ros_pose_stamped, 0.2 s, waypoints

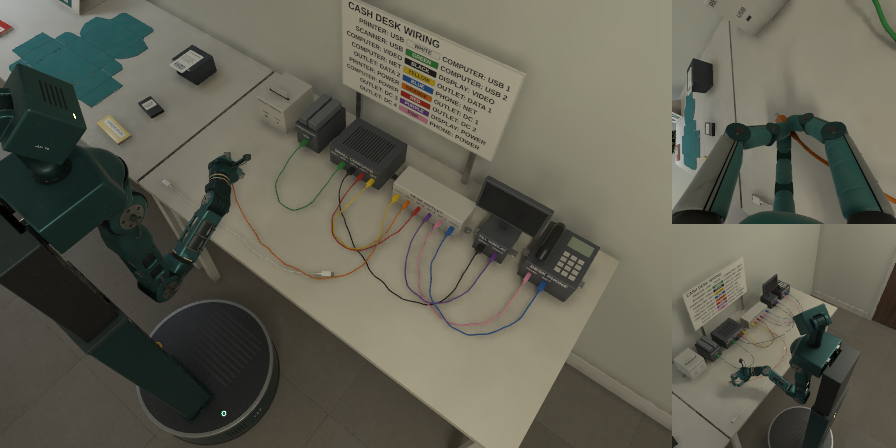R 476 160 76, 58 48 -66, -51 -42 -75, 1, tips 0 0 146, 11 6 152, -12 7 151. Base. Camera -55 -758 1292, 40 35 -85, 63 -77 -3
pose: {position: {x: 0.4763, y: 0.1604, z: 0.0755}, orientation: {x: -0.825, y: 0.388, z: -0.175, w: 0.372}}
gripper: {position: 0.0009}
thumb: {thumb_x: 0.0000, thumb_y: -0.0005, thumb_z: 0.1455}
index: {index_x: 0.0106, index_y: 0.0061, index_z: 0.1516}
middle: {middle_x: -0.0117, middle_y: 0.0068, middle_z: 0.1510}
base: {forward: 0.0000, left: 0.0000, turn_left: 0.000}

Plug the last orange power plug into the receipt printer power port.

pose: {position: {x: 0.5018, y: 0.1665, z: 0.0884}, orientation: {x: -0.800, y: 0.398, z: -0.205, w: 0.400}}
gripper: {position: 0.0058}
thumb: {thumb_x: 0.0000, thumb_y: 0.0054, thumb_z: 0.1417}
index: {index_x: -0.0132, index_y: -0.0078, index_z: 0.1347}
middle: {middle_x: 0.0113, middle_y: -0.0062, middle_z: 0.1350}
base: {forward: 0.0001, left: 0.0000, turn_left: 0.001}
